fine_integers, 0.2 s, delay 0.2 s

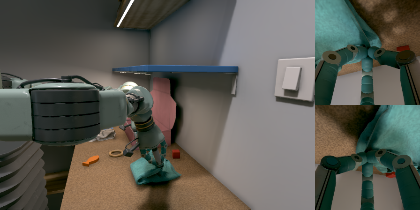R 615 -23 77, 33 21 -92, -4 98 21, 0, tips 0 -7 144, 7 1 143, -8 4 144. L 614 115 76, 33 -21 -92, 4 98 -21, 1, tips 0 9 144, 7 -4 143, -7 -4 143. Base. Camera 465 -637 385, 23 96 -17, 97 -23 1
61465,-2327,7723,-60,27861,3016,0,0,-723,14385,713,64,14280,-783,442,14353,61397,11518,7608,39,27882,-2982,118,0,933,14434,726,-396,14350,-687,-441,14309,0,0,0

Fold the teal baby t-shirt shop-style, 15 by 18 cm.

63811,-2198,5438,-1,29409,2864,1280,0,966,13285,-1469,-850,12694,1505,-878,12619,63704,11600,5402,-27,29437,-2849,1178,0,-857,13333,-1461,845,12630,1448,864,12623,-4,-15,-5
